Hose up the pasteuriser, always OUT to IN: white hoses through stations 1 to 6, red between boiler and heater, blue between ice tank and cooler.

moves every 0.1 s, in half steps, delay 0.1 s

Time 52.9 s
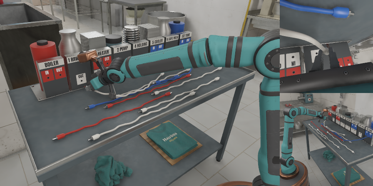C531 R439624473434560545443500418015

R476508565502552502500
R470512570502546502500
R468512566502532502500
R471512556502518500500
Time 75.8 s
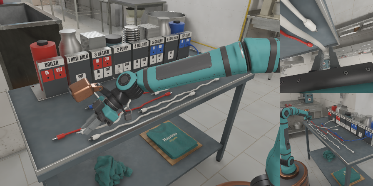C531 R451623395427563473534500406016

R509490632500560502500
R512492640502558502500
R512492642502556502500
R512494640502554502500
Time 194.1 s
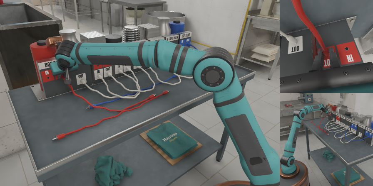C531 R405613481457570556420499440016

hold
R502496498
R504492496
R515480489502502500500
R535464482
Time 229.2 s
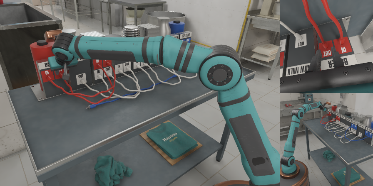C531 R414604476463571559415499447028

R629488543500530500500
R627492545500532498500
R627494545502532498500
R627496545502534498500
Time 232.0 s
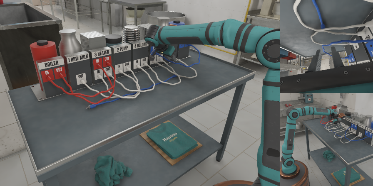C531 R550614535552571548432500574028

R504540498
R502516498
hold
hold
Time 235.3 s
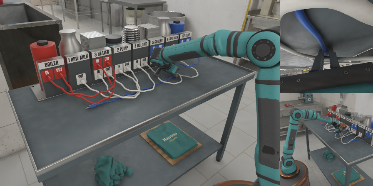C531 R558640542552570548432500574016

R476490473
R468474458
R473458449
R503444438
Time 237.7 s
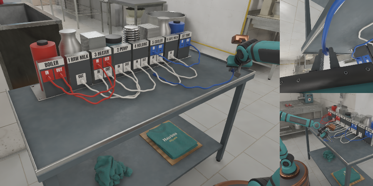C531 R631613517507571570401500510015

R492460617502454500500
R468470616502454500500
R448482615502454500500
R434490612502454500500
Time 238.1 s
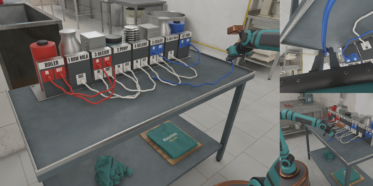C531 R629607538488571569401500483016

R428494610502456502500
R424496608502460502500
R424496608502462502500
R422498608500464500500
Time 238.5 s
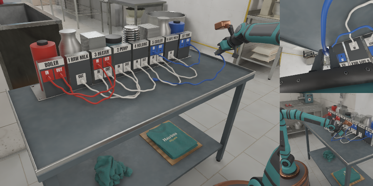C531 R617607558471571564409500459016

R422500608500468500500
R422504606500474500500
R422510606502484502500
R422516602502490502500
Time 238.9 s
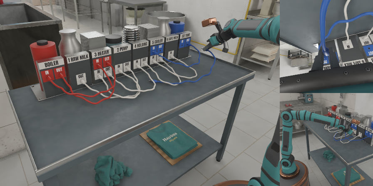C531 R603607577460571558418500443016

R425520598
R431520588
R440516577
R450510565
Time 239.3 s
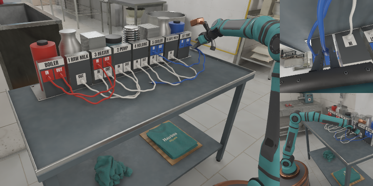C531 R591611595458571557419500441016

R461504550
R476500533
R487498515500500500500
hold
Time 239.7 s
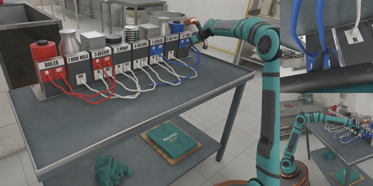C531 R584612604458571557419500441016

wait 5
R498498498
hold
hold
hold
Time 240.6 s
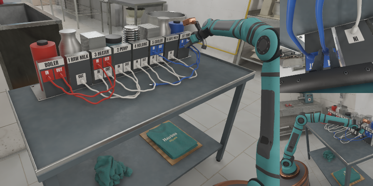C531 R584613604458571557419500441016

R496496502
R492496506
R489498511
R489498513
R491498511
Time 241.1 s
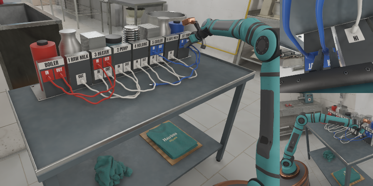C531 R582613605458571557419500441016

R493496510
R491496511502500500500
R489496513
R487496517
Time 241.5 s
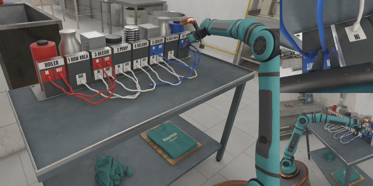C531 R581613607458571557420500441016

R485496519504500502500
R485498521506502504500
R483498523
R483498525
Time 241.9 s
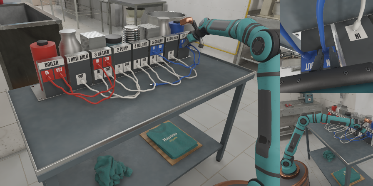C531 R580613608458571556420500441016

R481498527508500504500
hold
R487498519
R496496506504502502500
R504496496502502500500
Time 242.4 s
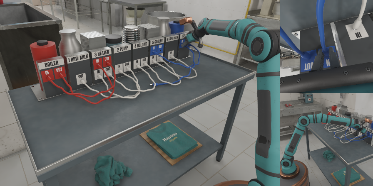C531 R579613609458571556420500441016

R506496494
hold
hold
hold
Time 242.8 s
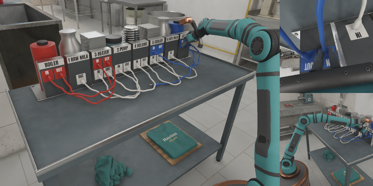C531 R579613609458571557419500441016

R502496496502500500512
hold
hold
hold
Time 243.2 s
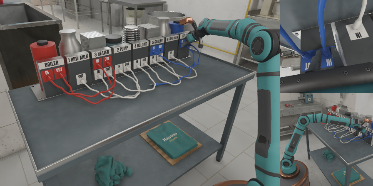C531 R580612609458570558419500441028

R500490492
R499472482
R496456460500498500500
R490448434500494500500
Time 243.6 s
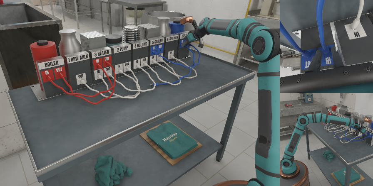C531 R580609606458570557419500441028

R481454409500484500500
R470462389500470500500
R459468380500460500500
R453466376498454500500
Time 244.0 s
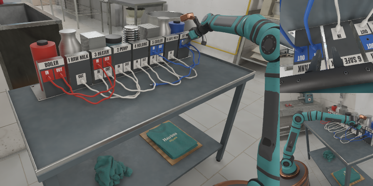C531 R575602589451570551429501430028

R449464375498450500500
R447470375498448500500
R445476375498446500500
R443482375498444500500
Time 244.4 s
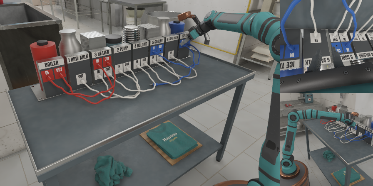C531 R566598568438571534453501412028

R441486375498442500500
R439492375498440502500
R437494375498440502500
R437498377498440500500
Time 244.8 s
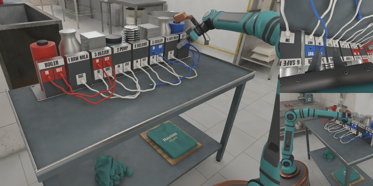C531 R556596546430571511485501401028

R435496377498438500500
R435496377498438500500
R435502377498438500500
R435510379498440500500
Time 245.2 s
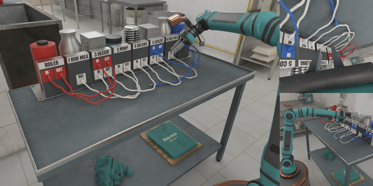C531 R544596525431571485522501402028

R436528387498442500500
R438552397498446500500
R449578419498454500500
R465596444498466500500
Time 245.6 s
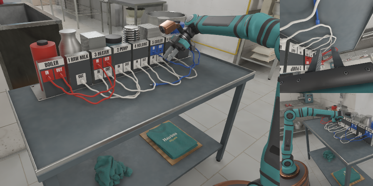C531 R534604507440571464552500414028

R480598469498480500500
R491586484
R500558494
R502530498
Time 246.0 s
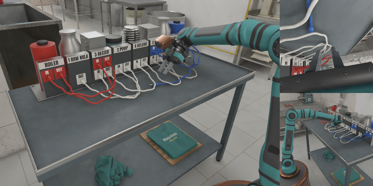C531 R531619503443571458559500419028

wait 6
R502498500
hold
hold
R518496507502500500496
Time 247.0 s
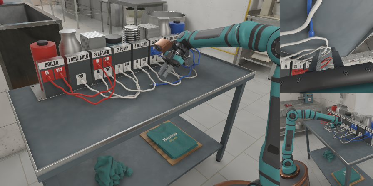C531 R531621503443571458559500419028

R535496518
R556494533502502498500
R571496544502502496500
R587496555504502494500
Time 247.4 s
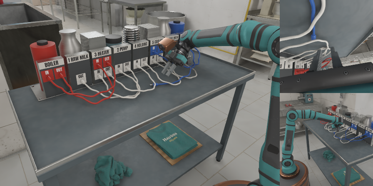C531 R539621509444572459558500419024

R598496561506502492500
R598494561506504492500
R591494555506504494500
R575496546504502496500
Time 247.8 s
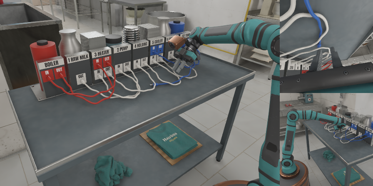C531 R555620519446575463557500418024

R558498537504502496500
R535498522
hold
hold
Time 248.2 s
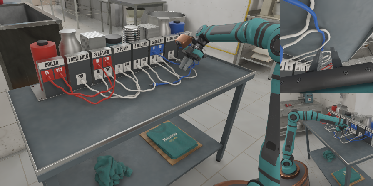C531 R563620524447577464556500417024

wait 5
R500498496
hold
hold
hold
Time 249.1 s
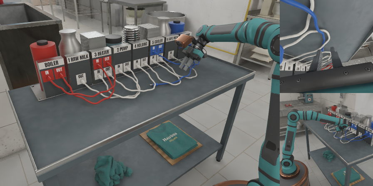C531 R563620524447577464556500417024

R492508496500500500494
R484516493
R477524491
R477526489500502500500
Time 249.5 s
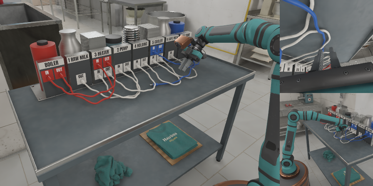C531 R561623523447577464556500417018

R477526489500504500500
R477526489
R477526489500504502500
R479528491
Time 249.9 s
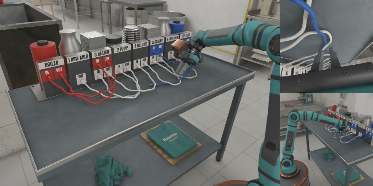C531 R556628522446577465554500416018

R481528491
R485532491
R490534493
R494534494
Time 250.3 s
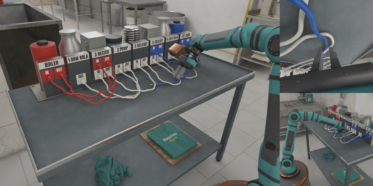C531 R554634520445576465554500416018

R496532496
R500528496
R500518498
hold
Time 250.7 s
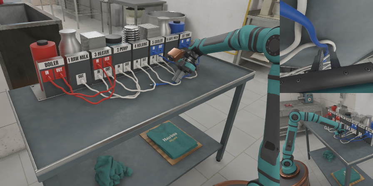C531 R553639520445576465554500416018

hold
R502500498500500500489
hold
hold
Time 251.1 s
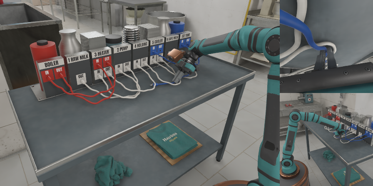C531 R553640520445576465554500416007

hold
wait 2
R514492505
R529486514
R543480522
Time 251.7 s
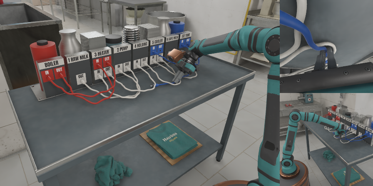C531 R554639521445576465554500416007

R549476523
R553476523
R553476523
R555478523
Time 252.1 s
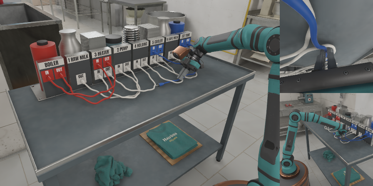C531 R563636525445576465554500416007

R555476523
R555478521500498498500
R555478521500496498500
R559478519500494498500
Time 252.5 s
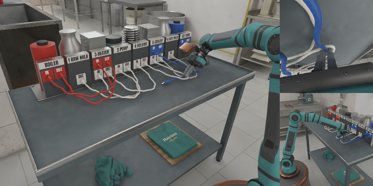C531 R571632530445576466554501416007

R565478512498492498500
R570478506498490498500
R576480500498490496500
R584480493498490494500
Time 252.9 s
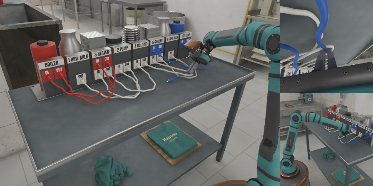C531 R578629534445575464557503418007

R592482489495488490500
R504496496500500500500 B500500500
hold
hold
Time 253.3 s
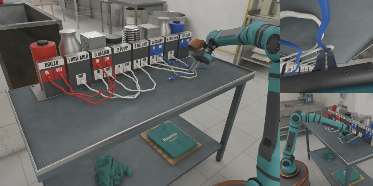C531 R577628535441573466557509418007

hold
hold
R520498493
R518498495
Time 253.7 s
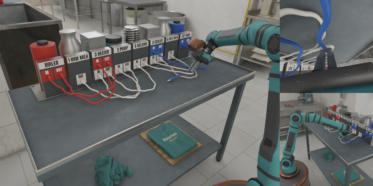C531 R578628535441573467557509418007

R516498495
R514498495
R512498495
R510498495
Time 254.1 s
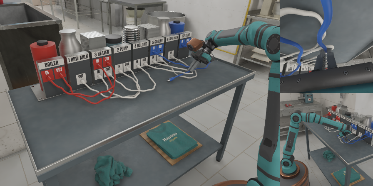C531 R577628535441573466557508418007

hold
R510496497
R508496498
hold
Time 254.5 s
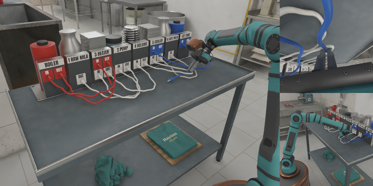C531 R577628535442574466557507418007

R500496498
R488494499
R476492499
R468488500
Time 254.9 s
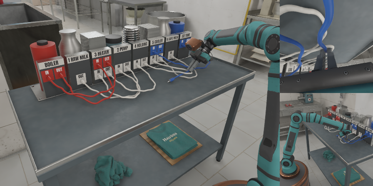C531 R575628535443574465558506418007

R464484502500500496500
R464480502504500492500
R468474502507500488500
R472468502511498481500
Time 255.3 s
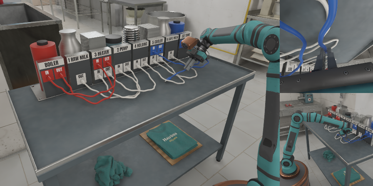C531 R569625536445576466558505419007

R478464501515500479500
R478462501517500475500
R480460501519500473500
R480460501518500471500
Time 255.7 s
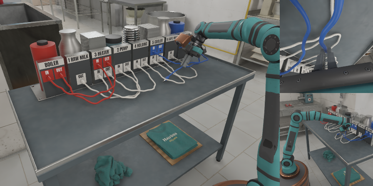C531 R565619536456586472559504419007

R482460503518500471500
R484458501518500469500
R484458503520500469500
R486458505522500467500
